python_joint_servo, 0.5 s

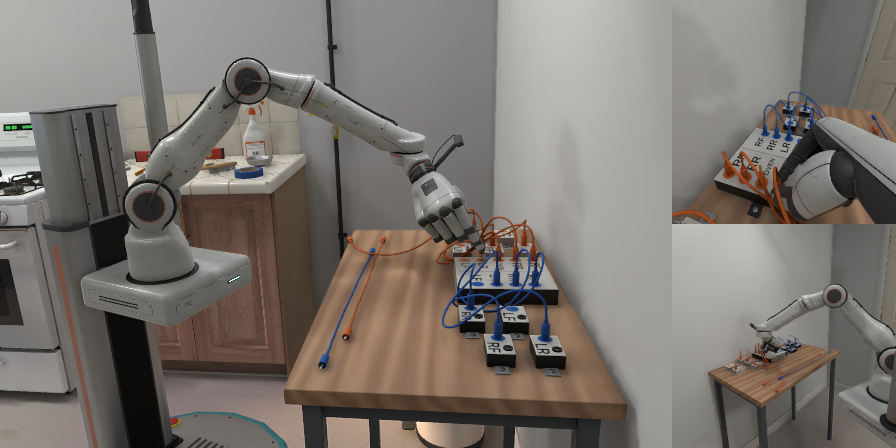R joints -39 37 85 -79 69 135, 740 309 932, 54 16 -83, 35 -94 5, 0, tips 20 52 177, 23 81 178, 9 64 89, -14 61 79, -31 59 72. Torso joints 468. Base. Camera 1088 -894 1347, -49 83 -28, 87 50 -6
arm.servo_j([-0.678, 0.650, 1.477, -1.383, 1.199, 2.348])
arm.gripper.move(0.000)
arm.move_thumb(0.020, 0.052, 0.177)
arm.move_index(0.023, 0.081, 0.178)
arm.move_middle(0.009, 0.064, 0.089)
arm.move_ring(-0.014, 0.061, 0.079)
arm.move_little(-0.031, 0.059, 0.072)
torso.move(0.468)
base.move(0.000, 0.000, 0.000)

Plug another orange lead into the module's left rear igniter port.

arm.servo_j([-0.664, 0.642, 1.500, -1.386, 1.177, 2.364])
arm.move_thumb(0.021, 0.061, 0.174)
arm.move_index(0.024, 0.073, 0.176)
arm.move_ring(-0.015, 0.062, 0.079)
